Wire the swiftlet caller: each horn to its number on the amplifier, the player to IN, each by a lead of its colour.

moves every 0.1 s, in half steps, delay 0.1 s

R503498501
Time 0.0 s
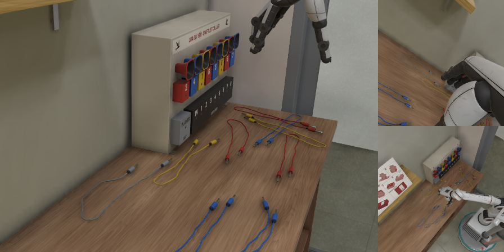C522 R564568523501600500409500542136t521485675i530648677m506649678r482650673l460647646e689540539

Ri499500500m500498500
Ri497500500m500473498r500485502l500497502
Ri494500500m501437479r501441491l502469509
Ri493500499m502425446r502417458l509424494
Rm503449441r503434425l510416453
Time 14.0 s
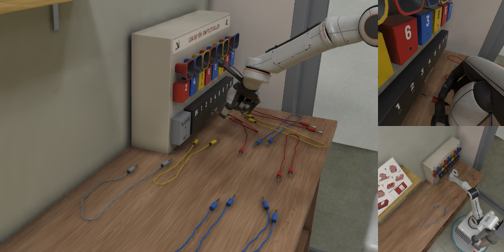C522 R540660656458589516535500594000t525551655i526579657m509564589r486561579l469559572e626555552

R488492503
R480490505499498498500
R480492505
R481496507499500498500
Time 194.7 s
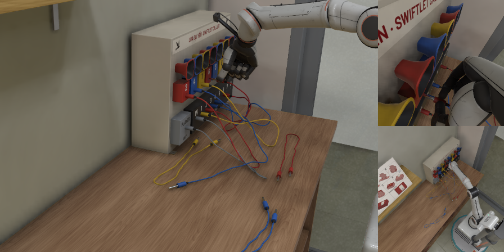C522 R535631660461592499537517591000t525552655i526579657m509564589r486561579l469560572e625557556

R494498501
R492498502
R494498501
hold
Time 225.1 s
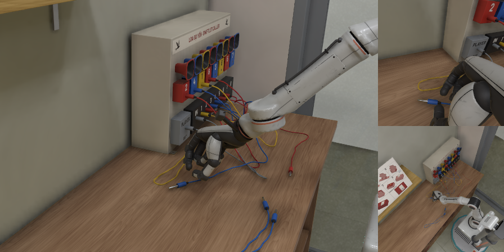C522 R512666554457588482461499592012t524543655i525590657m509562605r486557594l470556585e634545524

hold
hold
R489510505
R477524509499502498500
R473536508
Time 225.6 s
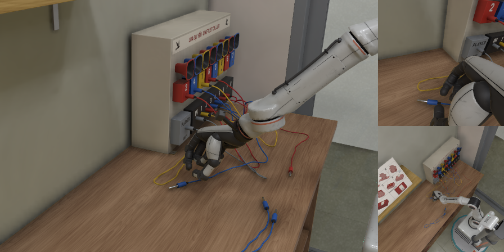C522 R510668554457588482461500592012t524543655i525590657m509562605r486557594l470556585e630546524

R477540509498502501500
R487536506
R496526502501502502500
R502514499
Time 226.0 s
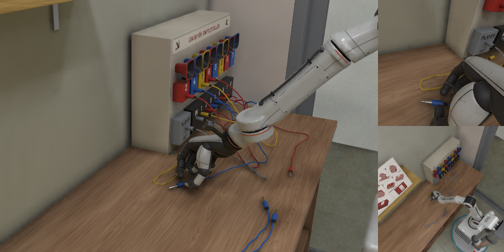C522 R505677556457588481462501592012t524543655i525590657m509562605r486557594l470556585e622550526

hold
hold
R503496501t500502500i500497500
R503494501t500505500i500494500
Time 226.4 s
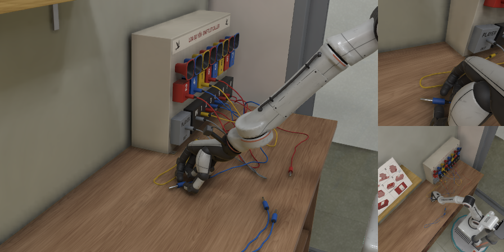C522 R505678555457588482462500593011t524543655i525590657m509562605r486557594l470556585e622550526

hold
Ri500494500
Rt500502500i501494500
Rt500502500i501494500
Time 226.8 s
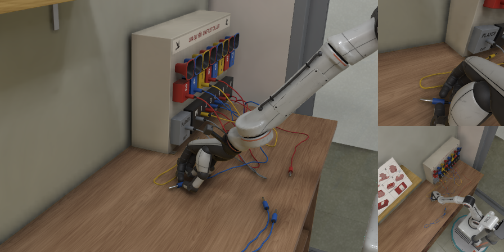C522 R505677556457588482462500593003t524548655i525583657m509562605r486557594l470556585e622550526

Rt500503500i501494499
Rt500504500i500497499
Rt500502499
Rt501504497i501496497m500500497r500500497l500500497
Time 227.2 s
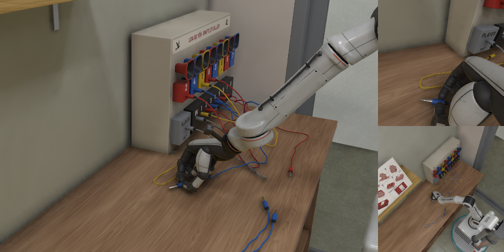C522 R505677556457588482462500593000t524550656i526579657m509562605r486557594l470556585e622550526

Rt501507496i501493496m500499495r500500496l501500496
Ri501493496r500500496
Rt500507497i501492497m500500495r500500496l501501496
R504494500t500505498i501494498m500500495r500500496
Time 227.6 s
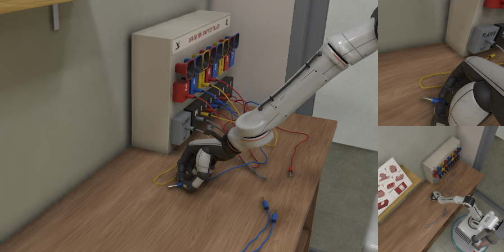C522 R506677556457588482462500593000t525550654i526578657m509561600r486557589l470556581e622550526

R514476502500502500500m500500496r500501496l500501497
R529454506498506501500m500500496r499501496l500501497
R545432516498508501500t500506497i501494497m500500496r499501496l500501497
R555422527497510499500t500507496i501493496m500500496r500501496l500501497
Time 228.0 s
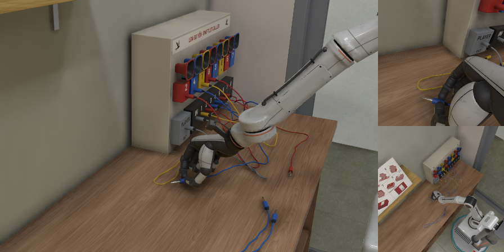C522 R510671556456588483465500594000t525550655i526578657m510562594r486558584l470558576e632546525

R558420539496512497500t501509496i502492495m500501496r500501497l500501497
R561422549496512497500t501510496i502491495r500502498
R562428557496512497500t501511495i502489494m500502498
R561432564496512497500t501512494i502488493r499502499
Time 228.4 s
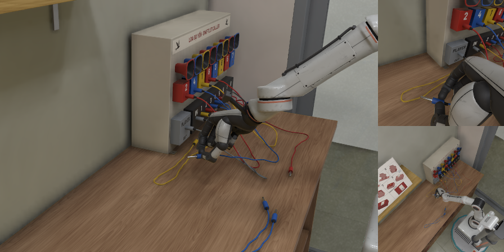C522 R522654566455588485474503597000t525550655i526578657m510563590r486559580l469559573e650541522

R557436568498512496500r499502499
R555438573498514496500
R555442578497514499500
R554444581497514499500
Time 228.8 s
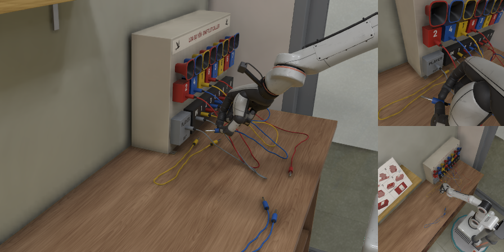C522 R534640581455588488484505599000t525550655i526578657m510564589r486561580l469559573e660540520

R553448583496514497500t500510495i502490495
R548452588499514498500t500512495i502489494
R548456590499514498500t501512494
R546458591499516498500
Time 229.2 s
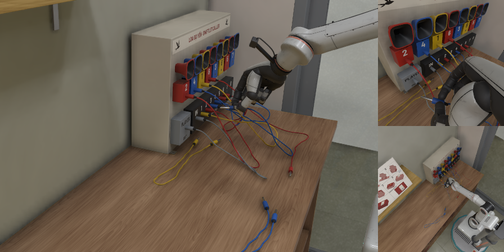C522 R545629600454588490494508599000t525550655i526578657m510564589r486561580l469559573e663540518

R544462592497516499500
R541466596497516499500
R538470597499518498500
R535474601499518498500
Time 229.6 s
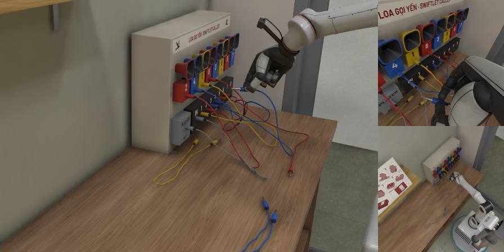C522 R554621620453588493505511599000t525550655i526578657m510564589r486561580l469559573e659540522

R529478603497518499500
R526484605497518499500
R517492605497518499500
R509498607498518501500
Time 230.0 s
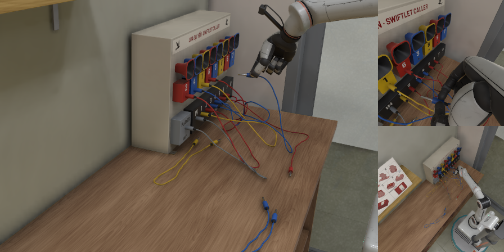C522 R560617643453588496518514597000t525550655i526578657m510564589r486561580l469559573e650542534

R496510604500520500500
R482524597500520500500
R463540584500518500500
R450548568500516500500
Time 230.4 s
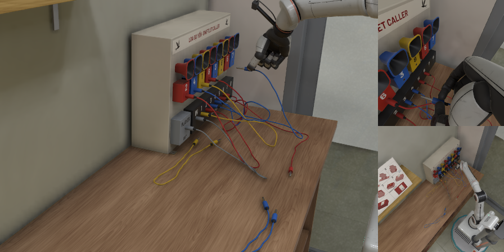C522 R558621666453588499531517594000t525550655i526578657m510564589r486561580l469559573e640549551

R447546543501512502500
R456534519
R476518505503504501500
R493504499
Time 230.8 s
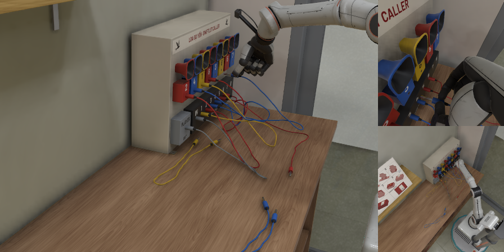C522 R548630674453588502537518591000t525550655i526578657m510564589r486561580l469559573e632556559

Rt500510495i502490494
Rt499507497i501493497r500501499l500501499
Rt499505497i501494497
hold
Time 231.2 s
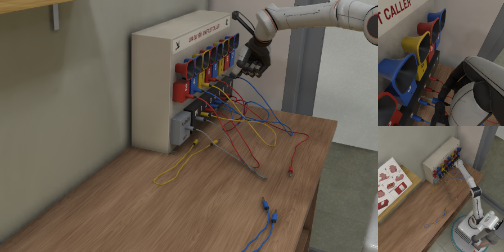C522 R548630674453588503538517591000t524550655i526578657m510564589r486561579l469560572e632556559

R498498496
hold
hold
R501498497
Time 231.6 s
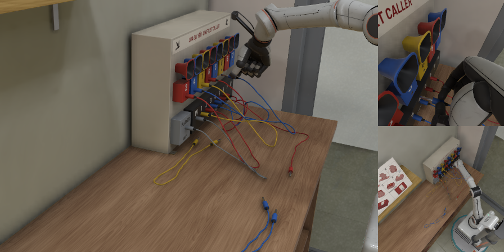C522 R547630674453588503538517591000t524550654i526578657m510564589r486562579l468560572e632556559

hold
hold
hold
hold
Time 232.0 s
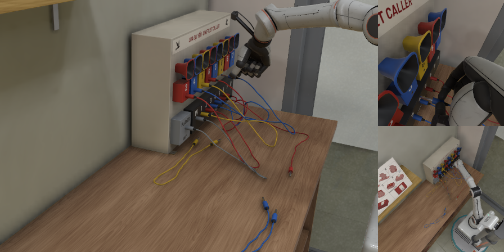C522 R547630674453588503538517591000t524550654i526578657m510564589r486562579l468560572e632556559

hold
hold
hold
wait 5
R496498502497506493500
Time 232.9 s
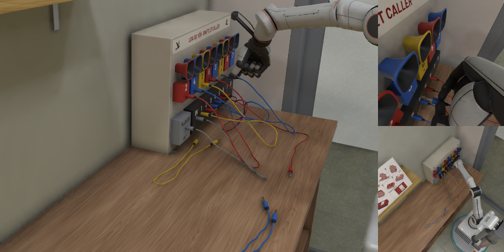C522 R547630674453588503538517591000t524550654i526578657m510564589r486562579l468560572e632556559

R487498506494512487500
R479498508496508491500t501506497
R477498509t501507497i501493496
R479498508t502509496i502492495
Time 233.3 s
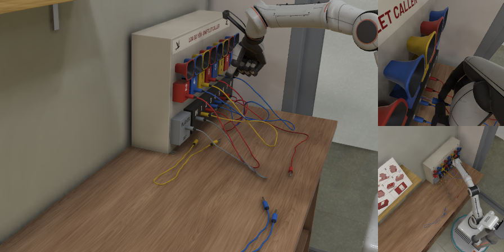C522 R544630676458591502544518588000t524550654i526578657m510564589r486562579l468560572e626561563

R480498505t501507497i501493496
R487498502t501505498i501494497
hold
hold
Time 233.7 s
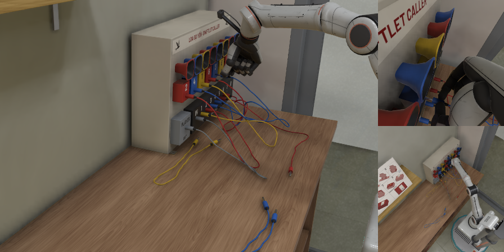C522 R541631677459591502544518588000t524550654i526578657m510564589r486562579l468560572e624563565

R502496499
hold
hold
hold
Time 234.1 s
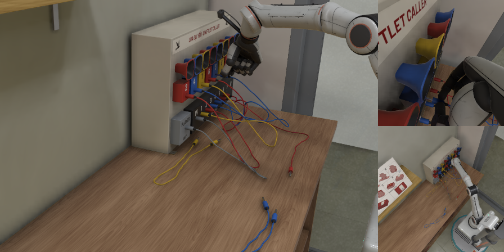C522 R541630677458591502543518588000t524550655i526577657m510564589r486562579l468560572e624563565

hold
hold
Rt501506498
R500498500t501509496i502491495m500500501r500499501l501499501
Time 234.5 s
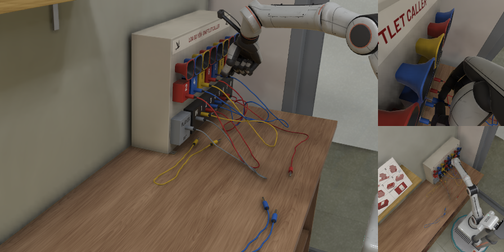C522 R541630677458591502543518588000t524550655i526578657m510564589r486562579l468560572e624563565

R496496502500498500500t501511495i502490494
R493496503500496500500t502512495i502489494
R493496503501496502500m500500499r499501499
R493498503501496502500
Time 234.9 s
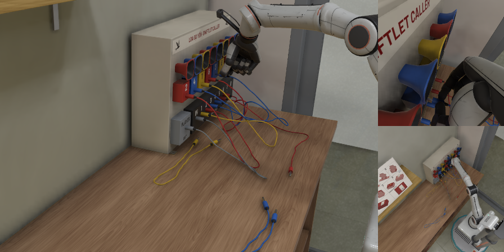C522 R539630678458591502541518589000t524550655i526578657m510564590r486561580l469559573e623564566

R493498503t502514494i503487493
R492498502t502512495i503488494l500500499
R491496500t502513494i502487493
R489496501t503516493i502485491
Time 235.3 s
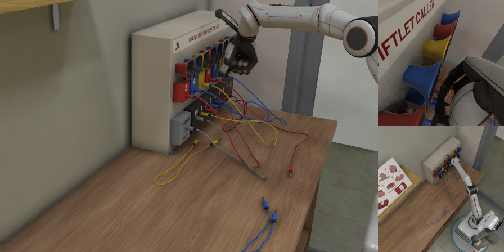C522 R538630679458591501540518590000t523551655i527577658m510564589r485561579l468559572e622566567

R489498501t504518491i503483489l501500500
R491498500t505520490i501480487
Rt506523487i501478485
Rt505521489i504480487
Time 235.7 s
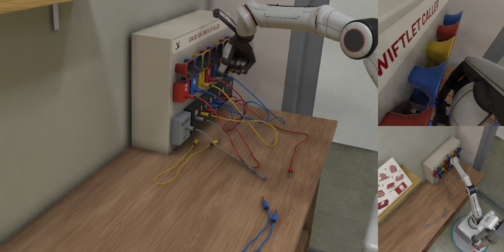C522 R536630679458591501540518590000t522551655i526577658m510564589r485561579l468559572e621567567

Rt506523488i505479486
Rt506524487i505477485
hold
hold
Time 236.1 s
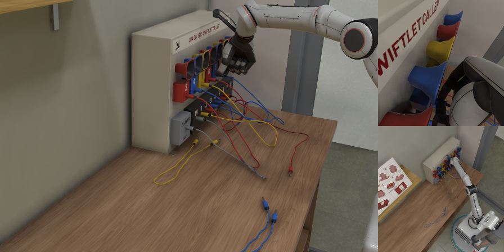C522 R536630679458591501540518590000t522551655i526577658m510564589r485561579l468559572e621567567

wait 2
Rt503513494i502488493
Rt499500500i500499500l500500501
Rt500499500i500501500l500500501
Rt500498500i500502500l501500500
Rt501497500i500502500l501500500
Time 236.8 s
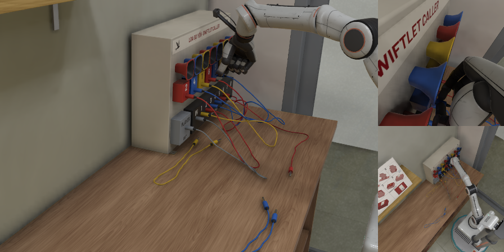C522 R536630679458591501540518590000t522550655i526579658m510564589r485561579l468559572e621567567

Rt500497500i499503500
Rt501494500i499510499m500499506r501497504l501498503
Rt501497500i499508499m499499508r500498504
Rt502500500i500504499m499499508r500497509l501498507
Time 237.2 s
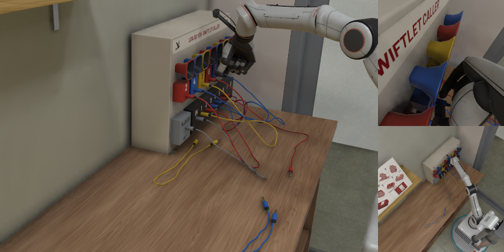C522 R536630679458591501540518590009t523544655i525587657m509563594r486559582l469557575e621567567

Rm500500508r500500506l501499505
Rm500499507r500499504
Ri500499500m500499505r500500503l501500502
R507498497504498503500m500500503r500500503l501500502
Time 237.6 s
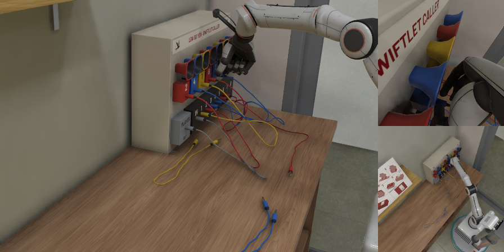C522 R536630679458591501540518590007t524546655i525588657m509561603r486558589l469556580e621567567

R519498493510496506500r500500503l500500502
R526500490511496510500r500500503l500500502
R527500487511498510500m500500501r500499502l500500502
R520500491510498506500l501500502
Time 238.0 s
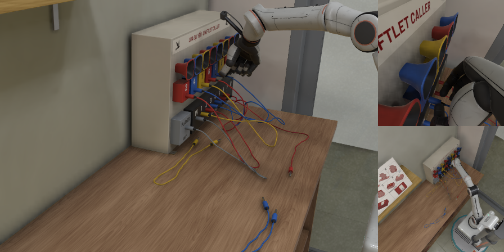C522 R540631678452588507537513592007t524546655i525587657m509562605r486558593l469556583e628559561

R510498493
Rl501499501
hold
hold
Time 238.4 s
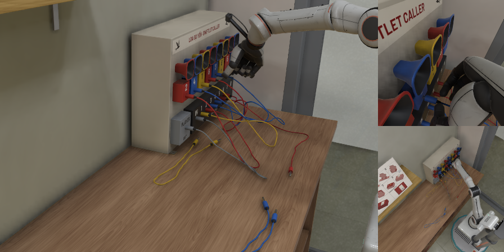C522 R541631677451587508536512593007t524546655i525587657m509562605r486557594l470555584e629557560

R502498499t500505500i500495500
R502500499498502501500
Rt500504500i501494500
Rt500503500i501494500
R502498499t500498500i501494500
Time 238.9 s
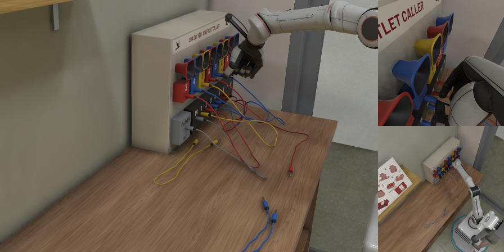C522 R541631677451587508537513592000t524551655i526581657m509562605r486557594l470555584e629558560

R502498499i500494499
R500498500t500503498i500497498
R496496500t501512495i502492495m500500497r500501497l500501498
R491498500t502519491i503485490m500499495r500500496l501500496
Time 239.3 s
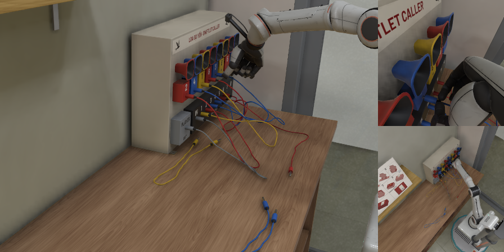C522 R541631677451587508537513592000t524550654i526576656m509562605r486557593l470555584e629558560

R489498501t504524488i504479486m500500495r500500496l501501496
R488496499m500500495r500500496l501501496
R488494499t505524487i503478486m500500495r500500496l501501496
R487494502t506524487m500500496r500501496
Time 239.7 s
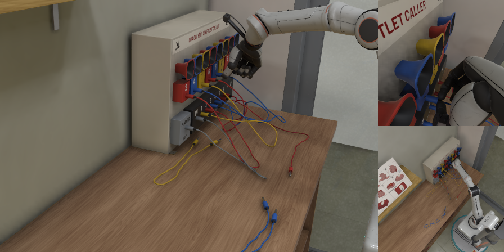C522 R539631678451587508537512592000t522552655i527576656m509562598r486557588l470557579e627559561

R486494502m500500496r500501496l500501497
R484492503t506524487i505479486m500500496r500501496l500501497
R484492503m500500496r500501496l500501497
R484492503
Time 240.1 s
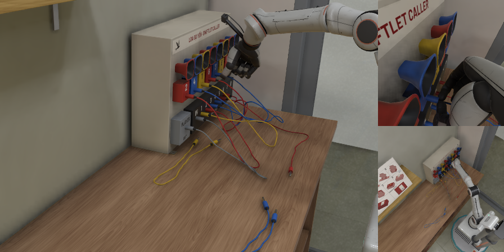C522 R538632678452587508538513592000t521553654i526575656m509562592r486558583l470558575e626560562

R484492503m500502498r499502498l500501498
hold
hold
R494494501500498500500t506521489i504482488r500501500l500500501
R502498499500500500500t505509494i502494494m499501505r500499505l501498503
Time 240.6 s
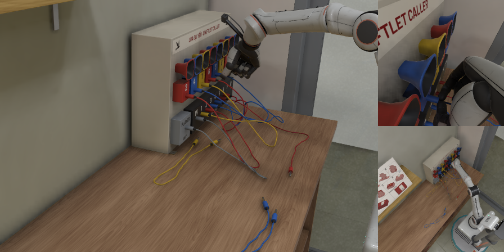C522 R538632678451587508538513592000t521554654i526575656m510563590r486560580l469559573e626560562

R502498499t503495499i499509499m499498513r500497511l501499506
Rt502490501i498514501m500499509r500499508l501498506
R502496499t502489502i497515502r500500503l500499504
R505498497i499507501m500500503r500500503l500499502
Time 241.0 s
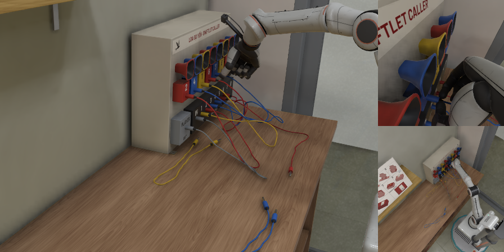C522 R538632678451587508538513592006t524547654i525586656m509562600r486558590l470557579e626560562

R506492495t500498500i500501500m500500503l500500502
R507486492t500501500m500500503r500500503l500500502
R513476481500504500500m500500503r500500502l501500502
R520472464502508499500l501500502
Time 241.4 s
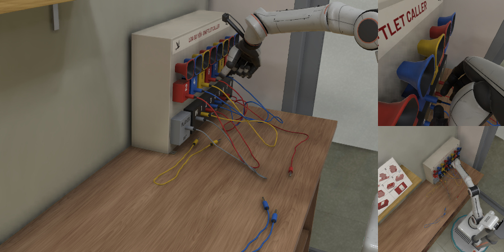C522 R540630677451587508539513591012t525543655i525590657m509562604r486558593l469556582e628558560

R524476433504512498500l501500502
R525488408503514496500l500499502
R522502397501514497500
R520512393501512497500
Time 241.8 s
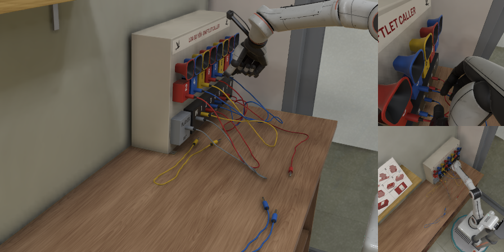C522 R545626662453587515547510588011t525544655i525590657m509562605r486558594l470556584e635549546

R516518395500512496500
R515520393500512496500
R514524396500510496500
R514526396501510497500
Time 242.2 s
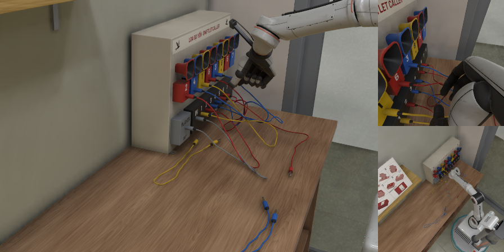C522 R548630640456587521555507583011t525544655i525590657m509562605r486558594l469555585e641544534

R513528396501512497500
R513530396498512496500
R512532395498510496500
R513530396500510496500
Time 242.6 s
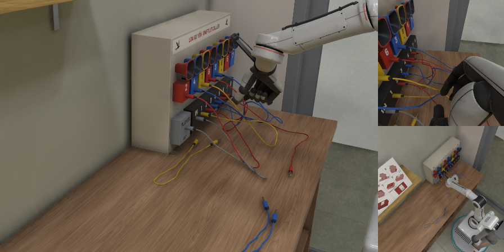C522 R551636617459587527562505578011t525544655i525590657m509562605r486558594l469555585e646542527

R513532396500512496500
R512534399498512496500
R511534402498512496500
R510532404498512496500
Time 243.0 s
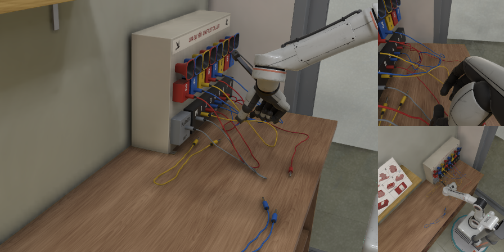C522 R554643595464588532569502572011t525544655i525590657m509562605r486558594l469555585e646542523

R508528423498512496500
R505522445498510496500
R501514471498506496500
hold
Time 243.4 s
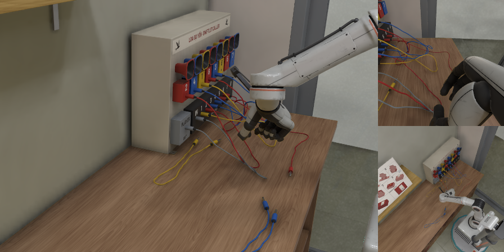C522 R556648581468588536575500566011t525544655i525590657m509562605r486558594l469555585e642543521

hold
hold
hold
hold
